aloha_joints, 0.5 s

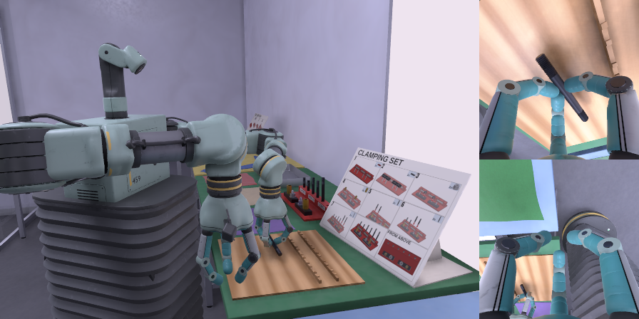R joints 110 53 -105 104 -112 106 20, 481 -302 159, 1 0 -100, -100 8 0, 25, tips 0 -21 147, 18 11 147, -18 10 147. L joints 83 29 -92 109 116 -106 -35, 450 97 28, 0 0 -100, 86 50 0, 7, tips 0 16 133, 5 -6 131, -8 -7 131. Torso joints 303. Base. Camera 707 -835 486, -34 92 -20, 94 34 -3
[1.444, 0.502, -1.600, 1.907, 2.018, -1.846, -0.619, 0.05, 0.000, 0.016, 0.133, 0.005, -0.006, 0.131, -0.008, -0.007, 0.131, 1.918, 0.930, -1.836, 1.816, -1.962, 1.854, 0.344, 0.18, 0.000, -0.021, 0.147, 0.018, 0.011, 0.147, -0.018, 0.010, 0.147, 0.303, 0.000, 0.000, 0.000]

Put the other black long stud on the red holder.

[1.577, 0.573, -1.575, 1.943, 2.176, -1.898, -0.676, 0.00, 0.000, 0.008, 0.128, -0.002, 0.001, 0.125, -0.002, -0.001, 0.126, 1.918, 0.930, -1.836, 1.816, -1.962, 1.854, 0.344, 0.18, 0.000, -0.021, 0.147, 0.019, 0.010, 0.147, -0.018, 0.010, 0.147, 0.303, 0.000, 0.000, 0.000]
